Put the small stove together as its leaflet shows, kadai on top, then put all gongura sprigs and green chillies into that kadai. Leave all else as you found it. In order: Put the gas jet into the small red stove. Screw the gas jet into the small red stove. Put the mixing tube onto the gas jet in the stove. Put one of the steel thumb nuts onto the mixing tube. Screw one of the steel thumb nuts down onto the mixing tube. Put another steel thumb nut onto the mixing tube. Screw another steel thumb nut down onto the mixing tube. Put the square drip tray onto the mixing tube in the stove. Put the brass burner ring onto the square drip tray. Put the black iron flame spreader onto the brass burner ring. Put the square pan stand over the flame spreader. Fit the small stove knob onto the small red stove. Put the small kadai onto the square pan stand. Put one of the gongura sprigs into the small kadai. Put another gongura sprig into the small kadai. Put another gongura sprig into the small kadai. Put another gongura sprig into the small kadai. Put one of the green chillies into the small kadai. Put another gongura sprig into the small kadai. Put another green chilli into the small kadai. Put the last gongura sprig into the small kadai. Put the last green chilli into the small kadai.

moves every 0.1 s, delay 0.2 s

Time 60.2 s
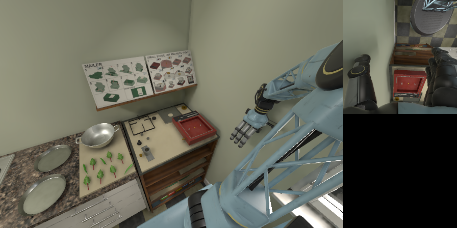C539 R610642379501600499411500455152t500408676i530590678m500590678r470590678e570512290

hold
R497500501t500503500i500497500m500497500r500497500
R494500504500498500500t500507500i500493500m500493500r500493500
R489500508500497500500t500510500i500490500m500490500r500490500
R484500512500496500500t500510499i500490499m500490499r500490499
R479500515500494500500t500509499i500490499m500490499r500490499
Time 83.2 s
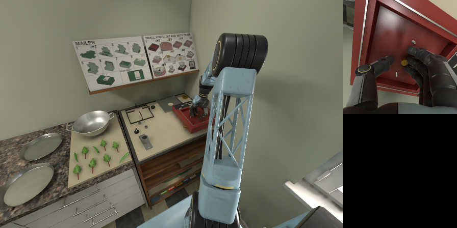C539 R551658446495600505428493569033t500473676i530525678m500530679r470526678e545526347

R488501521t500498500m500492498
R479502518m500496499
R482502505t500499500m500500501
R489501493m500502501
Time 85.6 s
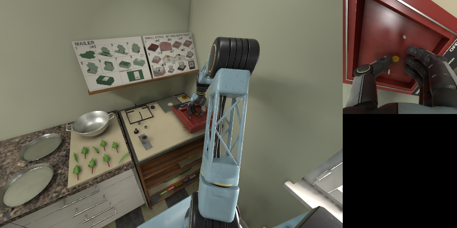C539 R546658452496600505429493570032t500469676i530525678m500525678r470525678e542528350

R512503479t500505499
R521502482t500503500
R518501495
R513502505t500499500i500488497
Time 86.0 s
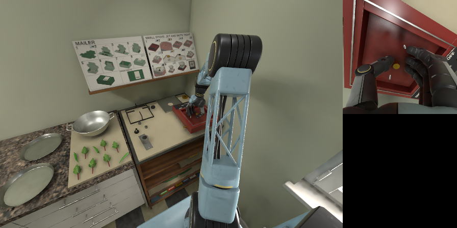C539 R544658447496600505428493569029t500473675i530526678m500525678r470525678e542525346

R511501509i500489497
R513501510t500497501i500496500
R515501508i500500501m500495499
R504501512t500497501m500494499
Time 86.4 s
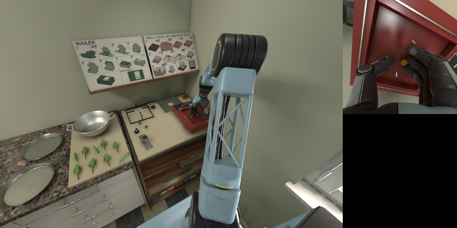C539 R551658447495600505429493570032t500474675i530525677m500529679r470525678e545526347

R488501521i500501500m500493499
R479502518i500501500m500496499
R482502504m500501500
R489502492
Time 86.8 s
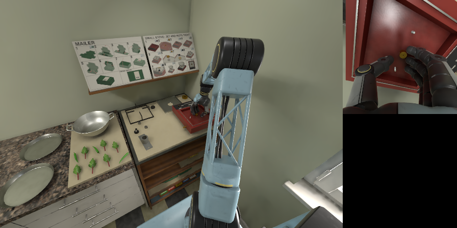C539 R551658452495600505429493570030t500472676i530525678m500525678r470525678e545529351

R489502489
R486502490
R484502492t500503500
R487502495
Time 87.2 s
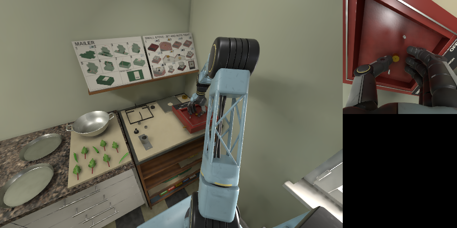C539 R546658452496600505429493570032t500469676i530525678m500525678r470525678e542528350

Rt500505499
hold
R500502500t500504499
hold
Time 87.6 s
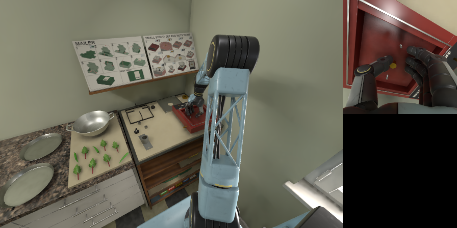C539 R542658449496600505428493570031t500471676i530525678m500526678r470525678e541527349

R507502493
R519502481t500502500
R524501482
R518500495t500497501
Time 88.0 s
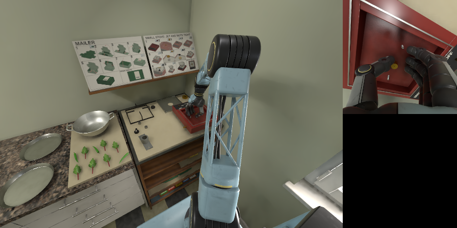C539 R543658448495600505428493570027t500475675i530525678m500526678r470525678e541526348

R513502506i500487497
R511501509t500497501i500488497m500499500
R513501509t500497501i500497499
R515501508t500496501i500501500m500494499
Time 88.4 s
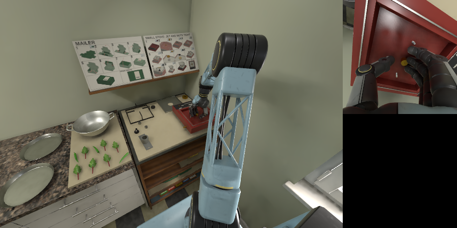C539 R550658446495600505429493570031t500475675i530526678m500529679r470525678e544525346

R504501513i500502501m500493498
R487501521t500496501m500492498
R479502518m500496499
R483502504m500501500
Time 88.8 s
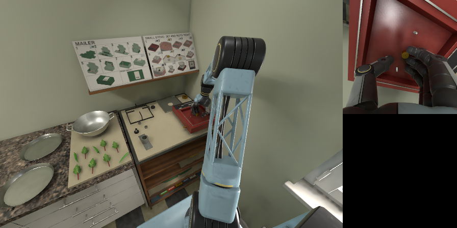C539 R552658451495600505429493570030t500472676i530525678m500526678r470525678e545528349

R489502492
R489502489t500501500
R486502490
R485502492t500502500
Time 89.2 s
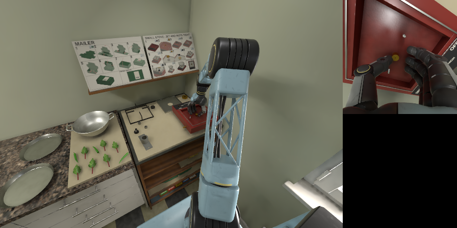C539 R547658453496600505429493570031t500470676i530526678m500525678r470525678e543529351

R495502487t500504499
R512502479
R521502482t500503500
R518501495
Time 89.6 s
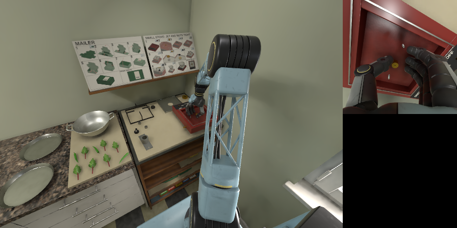C539 R544658447496600505428493570030t500472676i530526678m500525678r470525678e542526348

R513502505t500500501i500488497
R511501509i500489497m500499500
R513501509t500498500i500497499m500497500
R515502509t500497500i500500501m500495499
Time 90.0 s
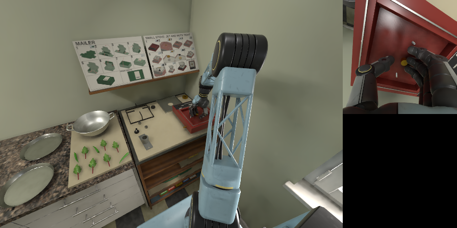C539 R550658446495600505429493570031t500474676i530526678m500529678r470525678e544525346

R504502513i500502501m500493499
R487501521m500492498
R479501517t500498501m500496499
R483501504m500501500
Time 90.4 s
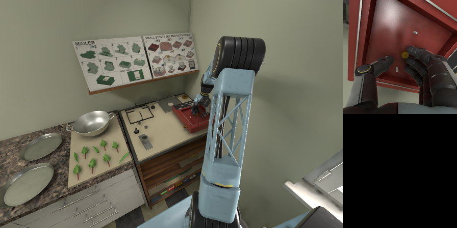C539 R552658451495600505429493570030t500472675i530525678m500526678r470525678e545528350

R490501492
R489502489
R486502490t500501500
R485502491t500502500
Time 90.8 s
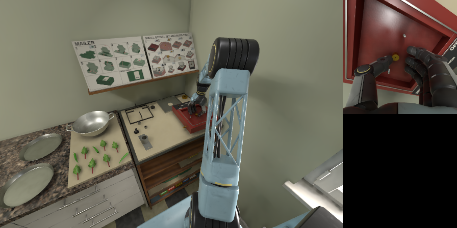C539 R547658452495600505429493570031t500470676i530526678m500525678r470525678e543529351

R495503487t500504499
R512502479t500504499
R521502482t500503500
R518501495
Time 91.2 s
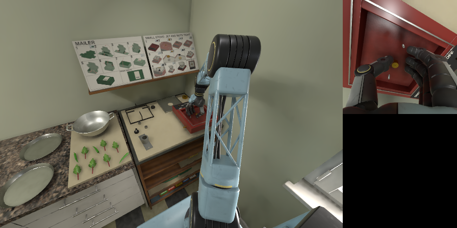C539 R543658448496600505428493569031t500471676i530526678m500525678r470525678e541526348

R513502505t500499500i500487497
R511501509i500488497
R513501510i500497499
R515501509t500497501m500495499
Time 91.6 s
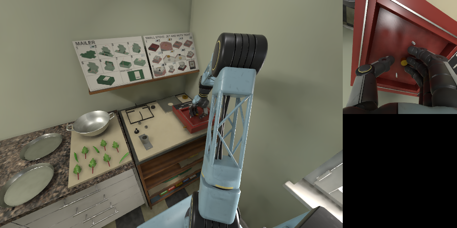C539 R550658446495600505429493570031t500474675i530526678m500529679r470525678e544525346

R504501512i500502501m500493499
R487501520m500493499
R479501518t500498501
R483502505m500501500
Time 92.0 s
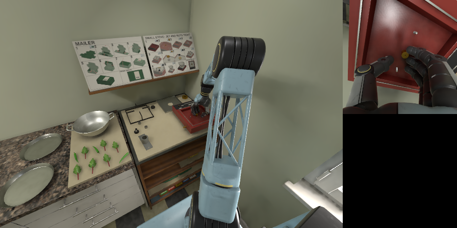C539 R552658451495600505429493570030t500472676i530525678m500526678r470525678e545528350

R490502492
R489502488t500501500
R485502489
R484502492t500502500
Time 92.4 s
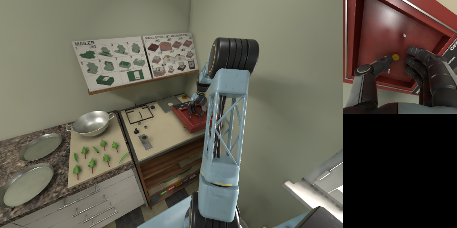C539 R547658452495600505429493570032t500470676i530525678m500525678r470525678e543529351

R488503495t500504499
hold
Rt500504499
Rt500503500
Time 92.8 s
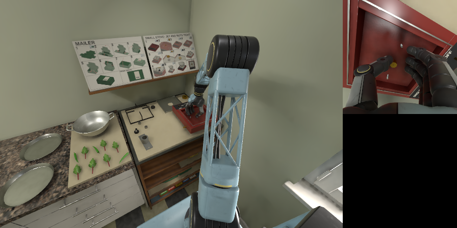C539 R542658449496600505428493570031t500471676i530525678m500526678r470525678e541527349

hold
R507502493
R518502481t500502500
R523501482
R518501495t500497501
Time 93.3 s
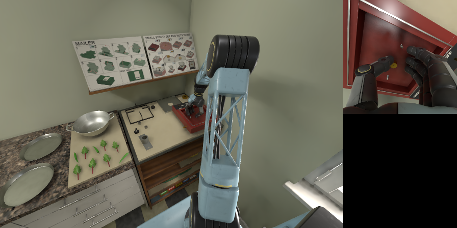C539 R543658448495600505428493570028t500475675i530525678m500526678r470525678e541526348

R513502505t500497500i500487497
R511501509i500489497
R513501509t500497501i500497499
R515501509t500497501i500501500m500494498
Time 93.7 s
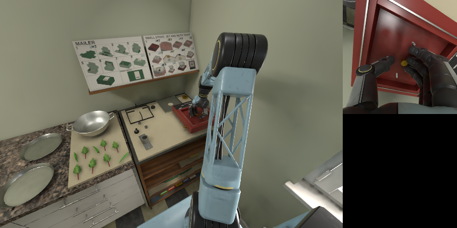C539 R549658445495600505429493570029t500475675i530530679m500528679r470525678e544525346

R504501513t500497501i500502501m500492498
R487501521t500497501m500492498
R479502518
R483502504m500501500
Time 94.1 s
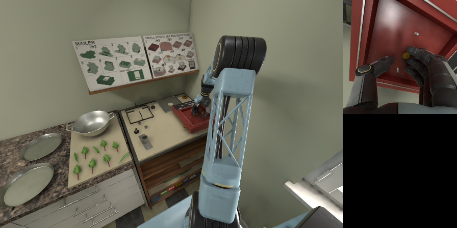C539 R553658450495600505429493570031t500473676i530525678m500527678r470525678e545528350

R489502492m500502501
R489502489
R486502490t500501500
R484502491
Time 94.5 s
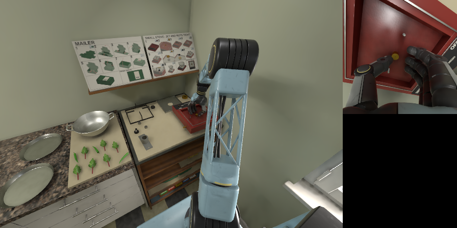C539 R547658453496600505429493570031t500470676i530526678m500525678r470525678e542529351

R491503490t500504500
R503503488t500502499m500499500
R513503493500500500500t500502499i500498500m500498500r500499500
R516503503499500499500t500504499i500496499m500496499r500497499
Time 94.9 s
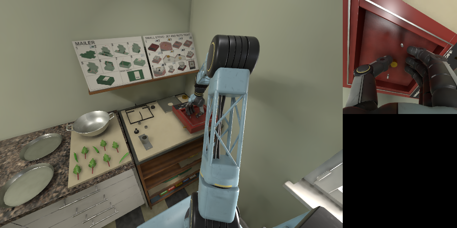C539 R543658449496600505428493569032t500470676i530526678m500526678r470525678e541526348

R512503508t500509497i500493498m500494498r500494498
R506503506t500516494i500490497m500491497r500490497
R502502501t500517494i500490497m500490497r500490497
Ri500492498m500492498r500492498
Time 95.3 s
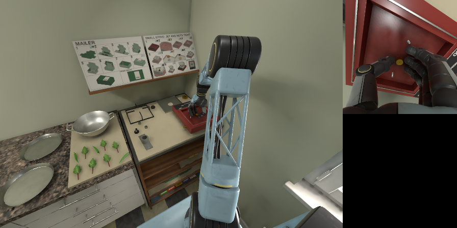C539 R548659449497600504428495570021t500477674i530522677m500522677r470523677e542527349

Ri500495499m500490498
Rt500511496i500497500m500489497r500497500
R500500502500510500500t500512496i500498500m500488497r500498500
R500500502500526500500i500498500r500498500
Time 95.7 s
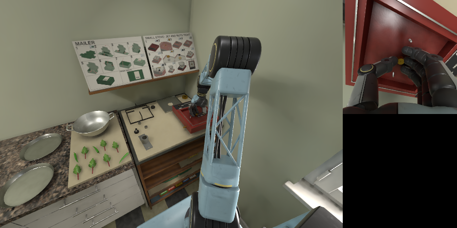C539 R548659449496600504428495570013t500483672i530513675m500520677r470513674e543527349

R499500502500537500500i500498500m500487496r500498500
R500501502500541500500t500513495i500498500m500486496r500498500
R500501501500542500500i500498500r500498500
R500501501500542500500t500513495m500486496
